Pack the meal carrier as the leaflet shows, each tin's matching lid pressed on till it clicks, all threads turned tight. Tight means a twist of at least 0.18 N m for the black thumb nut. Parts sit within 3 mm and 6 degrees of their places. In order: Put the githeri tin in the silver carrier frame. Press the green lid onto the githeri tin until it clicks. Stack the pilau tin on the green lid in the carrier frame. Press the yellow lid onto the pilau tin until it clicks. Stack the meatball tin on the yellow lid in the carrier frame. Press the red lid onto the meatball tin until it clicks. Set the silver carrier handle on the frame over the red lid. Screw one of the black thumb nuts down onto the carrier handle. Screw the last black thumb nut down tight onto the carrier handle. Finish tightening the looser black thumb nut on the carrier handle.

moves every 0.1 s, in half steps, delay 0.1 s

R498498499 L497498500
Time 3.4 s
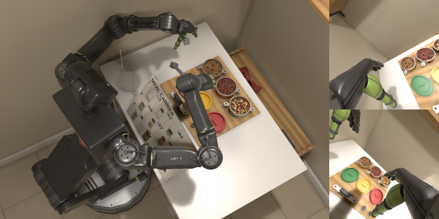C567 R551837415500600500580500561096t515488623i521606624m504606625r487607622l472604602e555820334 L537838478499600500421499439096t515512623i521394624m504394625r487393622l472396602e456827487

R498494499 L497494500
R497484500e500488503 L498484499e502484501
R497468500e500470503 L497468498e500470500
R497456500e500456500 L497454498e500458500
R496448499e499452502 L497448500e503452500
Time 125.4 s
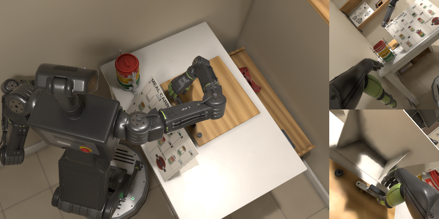C567 R534890431500600500414500449034t515522625i521571626m504571626r488571622l473574609e560808382 L386878427535593513413537467096t515512623i521394624m504394625r487393622l472396602e352860345

hold
hold
R495508497
R493522495498502499500
R495532497
R498534499
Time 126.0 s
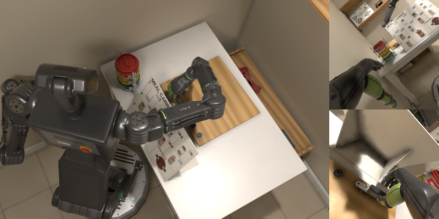C567 R534892430500600499414500450034t515522625i521571626m504571626r488571622l473574609e560809383 L386878427535593513413537467096t515512623i521394624m504394625r487393622l472396602e352860345

R498528499
R498516499
R498506499
hold
hold
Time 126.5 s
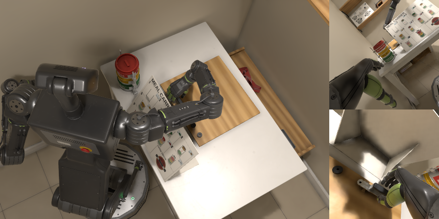C567 R533899430500600499413500450034t515522625i521571626m504571626r488571622l473574609e558812384 L386878427535593513413537467096t515512623i521394624m504394625r487393622l472396602e352860345

Rt501509500i500495500m500494499
R500498500t501514499i501492499m500492497
Rt502516498i501491498m500491497
Rt502517496i500491497m500491496
Rt502518494i499491497m501492496
Rt501518494m501492496
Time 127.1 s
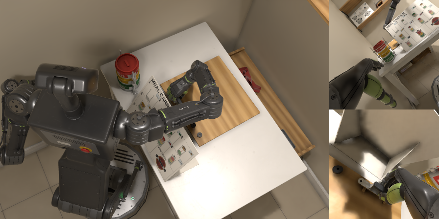C567 R534899430500600499413500450014t516534624i522563624m504563623r488571622l473574609e558812384 L386878427535593513413537467096t515512623i521394624m504394625r487393622l472396602e352860345

Rt500518494
Rt499518494
Rt498519494
hold
hold
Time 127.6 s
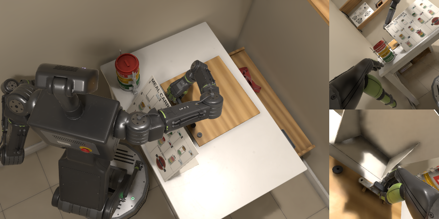C567 R534899430501600499413500450013t516535624i522563624m504563623r488571622l473574609e558812384 L386878427535593513413537467096t515512623i521394624m504394625r487393622l472396602e352860345

hold
R498490499
R498480499
R498464499
R500454497e510474490
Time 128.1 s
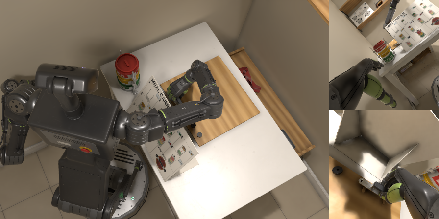C567 R533897430501600499413500450013t515535625i522563624m504563623r488571622l473574609e559811384 L386878427535593513413537467096t515512623i521394624m504394625r487393622l472396602e352860345

R500458497
R498470499
R497484500
hold
hold
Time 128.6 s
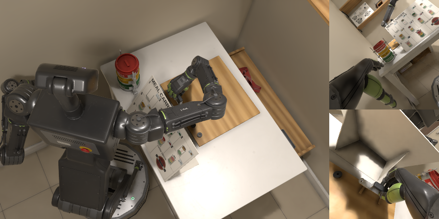C567 R533889430501600500413500450013t515535625i522563624m504563623r488571622l473574609e560807381 L386878427535593513413537467096t515512623i521394624m504394625r487393622l472396602e352860345

R499482502
R495462507
R486438527
R476422551
R466418572e478470555
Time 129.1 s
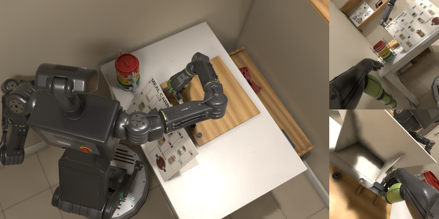C567 R532882433500600499413500450013t515535625i522563624m504563623r488571622l473574609e560805382 L386878427535593513413537467096t515512623i521394624m504394625r487393622l472396602e352860345

R463426579
R461428583
R461430583
R461430583501500498500
R462432581
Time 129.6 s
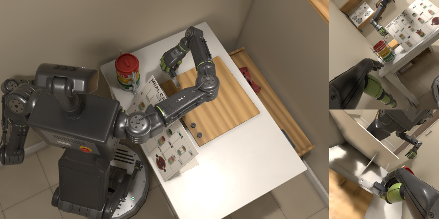C567 R523862454500600499413500450013t515535625i522563624m504563623r488571622l473574609e551799399 L386878427535593513413537466096t515512623i521394624m504394625r487393622l472396602e352860345

R456430579
R447434568e425470567
R424446544500502497500e442470544
R405460516e465476524
R394480486
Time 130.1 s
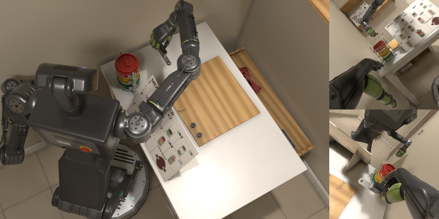C567 R509845474501600499413501451013t515535625i522563624m504563623r488571622l473574609e534792417 L386878428535593513413537466096t515512623i521394624m504394625r487393622l472396602e352860345

R397492466
R396500456
R398500457e497494500
R407502461 Le499500502
R423502467
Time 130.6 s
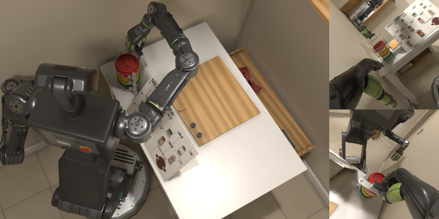C567 R481843467503600499413502451013t515535625i522563624m504563623r488571622l473574609e533790417 L386878427535593513413537466096t515512623i521394624m504394625r487393622l472396602e352861345

R452504478499502502500
R478514487
R495508494500500500500
hold
hold
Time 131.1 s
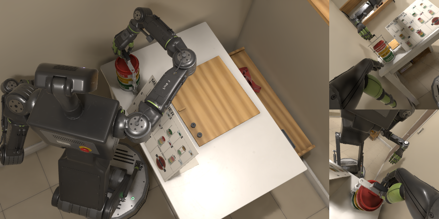C567 R469845462503600498413502452013t515535625i522563624m504563623r488571622l473574609e531790419 L385878428535593513414537466096t515512623i521394624m504394625r487393622l472396602e352860345

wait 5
R502498497
hold
hold
hold
R500500497
R500504497501502498500
R500504497
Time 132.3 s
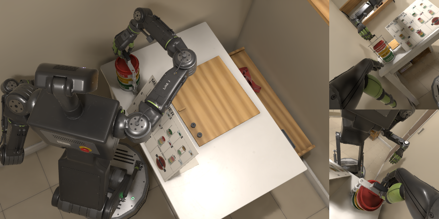C567 R469845462503600499413502451013t515535625i522563624m504563623r488571622l473574609e531790419 L385878427535593513414537466096t515512623i521394624m504394625r487393622l472396602e352860345

R502502497
R502504497
R501508498
R501510498
R500508497
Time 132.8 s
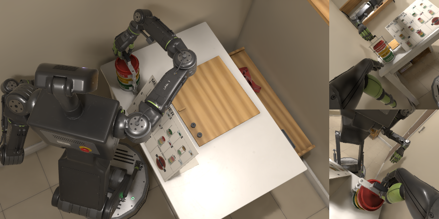C567 R469848462503600499412502452013t515535625i522563624m504563623r488571622l473574609e531791419 L385878427535593513414537466096t515512623i521394624m504394625r487393622l472396602e352860345

R500504497
hold
R501498498
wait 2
R501500498
R500502497
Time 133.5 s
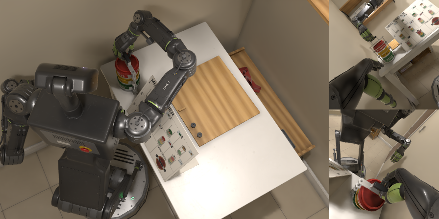C567 R469849462503600499412502452013t515535625i522563624m504563623r488571622l473574609e531792419 L385878427535593513414537466096t515512623i521394624m504394625r487393622l472396602e352860345

R500508497
R500512497
R501514498
R501510498501500498500
R501506498
